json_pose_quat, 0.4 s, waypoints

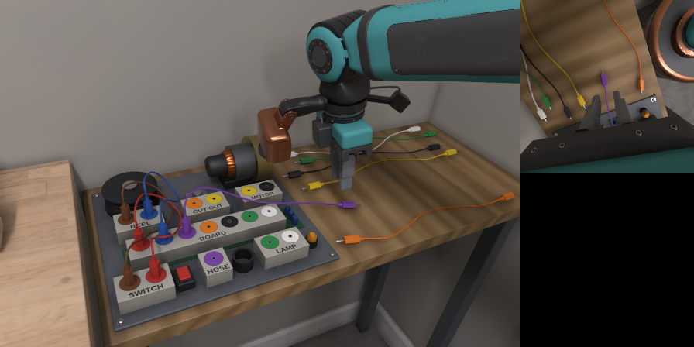R 572 152 72, 1 -15 -99, -100 -6 0, 24. Camera 52 408 461, 80 -18 -57, -18 -98 5
{"arm": {"position": [0.572, 0.152, 0.072], "rotation": [0.053, 0.727, -0.682, 0.056], "gripper": 0.024}}

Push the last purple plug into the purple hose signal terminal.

{"arm": {"position": [0.578, 0.131, 0.011], "rotation": [0.107, 0.713, -0.684, 0.114]}}
